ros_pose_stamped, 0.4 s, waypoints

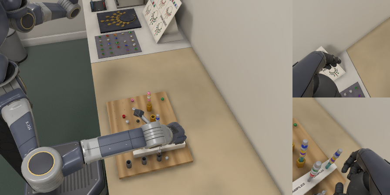R 579 -337 167, -4 15 -99, 90 43 3, 12, tips 17 28 107, 17 66 108, 6 44 74, -10 40 66, -22 39 60. L 505 337 417, 0 0 -100, -100 0 0, 96, tips 15 12 123, 21 -106 124, 4 -106 125, -13 -107 122, -28 -104 102. Base. Camera 390 -814 974, 15 65 -74, 97 -23 -1
right_pose: {position: {x: 0.5793, y: -0.3374, z: 0.1667}, orientation: {x: -0.534, y: -0.842, z: -0.052, w: 0.057}}
right_gripper: {position: 0.0120}
right_thumb: {thumb_x: 0.0171, thumb_y: 0.0279, thumb_z: 0.1067}
right_index: {index_x: 0.0173, index_y: 0.0662, index_z: 0.1075}
right_middle: {middle_x: 0.0064, middle_y: 0.0436, middle_z: 0.0740}
right_ring: {ring_x: -0.0102, ring_y: 0.0398, ring_z: 0.0661}
right_little: {little_x: -0.0216, little_y: 0.0386, little_z: 0.0598}
left_pose: {position: {x: 0.5046, y: 0.3374, z: 0.4171}, orientation: {x: 0.707, y: -0.707, z: -0.001, w: 0.000}}
left_gripper: {position: 0.0960}
left_thumb: {thumb_x: 0.0151, thumb_y: 0.0120, thumb_z: 0.1231}
left_index: {index_x: 0.0211, index_y: -0.1057, index_z: 0.1242}
left_middle: {middle_x: 0.0040, middle_y: -0.1062, middle_z: 0.1253}
left_ring: {ring_x: -0.0125, ring_y: -0.1069, ring_z: 0.1215}
left_little: {little_x: -0.0281, little_y: -0.1044, little_z: 0.1022}
base: {forward: 0.0000, left: 0.0000, turn_left: 0.000}

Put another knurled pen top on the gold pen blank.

right_pose: {position: {x: 0.5807, y: -0.3418, z: 0.0148}, orientation: {x: -0.497, y: -0.864, z: -0.053, w: 0.059}}
right_gripper: {position: 0.0116}
right_thumb: {thumb_x: 0.0166, thumb_y: 0.0281, thumb_z: 0.1062}
right_index: {index_x: 0.0173, index_y: 0.0663, index_z: 0.1074}
right_middle: {middle_x: 0.0064, middle_y: 0.0439, middle_z: 0.0736}
right_ring: {ring_x: -0.0103, ring_y: 0.0400, ring_z: 0.0656}
right_little: {little_x: -0.0214, little_y: 0.0386, little_z: 0.0598}
left_pose: {position: {x: 0.5047, y: 0.3379, z: 0.4170}, orientation: {x: 0.707, y: -0.707, z: -0.001, w: 0.001}}
base: {forward: 0.0001, left: 0.0001, turn_left: 0.000}
